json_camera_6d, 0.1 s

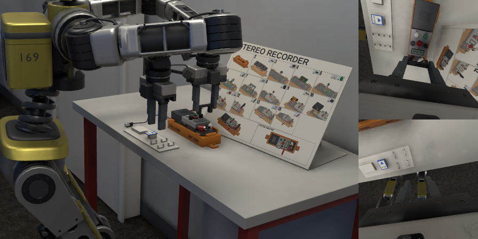R -62 8 1538, -4 94 33, 58 29 -76, 40. L 75 -41 1660, -5 94 34, 85 -14 50, 51. Base. Camera 615, 4 -94 -33
{"right": {"position": [-0.062, 0.008, 1.538], "rotation": [0.814, -0.161, 0.558, 0.579, 0.291, -0.761], "gripper": 0.040}, "left": {"position": [0.075, -0.041, 1.660], "rotation": [-0.517, -0.310, 0.798, 0.855, -0.137, 0.500], "gripper": 0.051}, "base": [0.000, 0.000, 0.000]}

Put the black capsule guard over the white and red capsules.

{"right": {"position": [-0.062, 0.008, 1.538], "rotation": [0.814, -0.161, 0.558, 0.579, 0.292, -0.761], "gripper": 0.040}, "left": {"position": [0.088, -0.020, 1.640], "rotation": [-0.540, -0.296, 0.788, 0.841, -0.150, 0.520], "gripper": 0.042}, "base": [0.000, 0.000, 0.000]}
